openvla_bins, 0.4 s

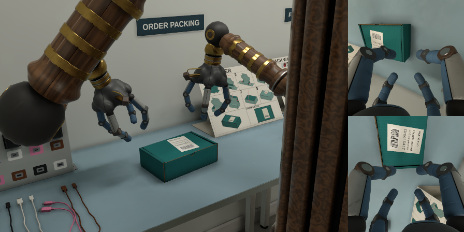R 115 -23 1243, -11 90 42, 16 -40 90, 70, tips 0 -44 179, 45 0 179, 0 45 179, -45 0 179. L -144 38 1089, 38 75 54, -10 61 -78, 69, tips 0 45 179, 44 0 179, 0 -44 179, -45 0 179. Base. Camera 590, -4 -94 -34

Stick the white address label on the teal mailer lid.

174 111 133 135 124 137 91 128 128 128 128 128 128 128 128 128 128 128 128 124 127 120 123 127 134 91 128 128 128 128 128 128 128 128 128 128 128 128 128 128 128
